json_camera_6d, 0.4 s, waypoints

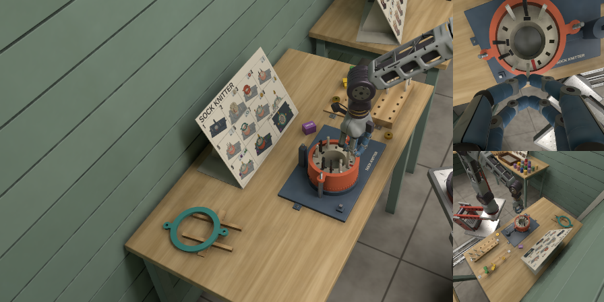R 384 -6 1533, 10 69 72, 72 -55 42, 0, tips 19 -8 145, 18 7 145, -18 5 145, -18 -5 145. Camera 1335, -10 -68 -72
{"arm": {"position": [0.384, -0.006, 1.533], "rotation": [-0.684, -0.476, 0.553, 0.722, -0.550, 0.420], "gripper": 0.000, "thumb": [0.019, -0.008, 0.145], "index": [0.018, 0.007, 0.145], "middle": [-0.018, 0.005, 0.145], "ring": [-0.018, -0.005, 0.145]}}

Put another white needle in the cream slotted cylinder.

{"arm": {"position": [0.388, 0.019, 1.559], "rotation": [-0.684, -0.476, 0.552, 0.722, -0.550, 0.421], "gripper": 0.000, "thumb": [0.019, 0.014, 0.132], "index": [0.018, -0.024, 0.125], "middle": [-0.018, -0.026, 0.125], "ring": [-0.018, 0.025, 0.125]}}
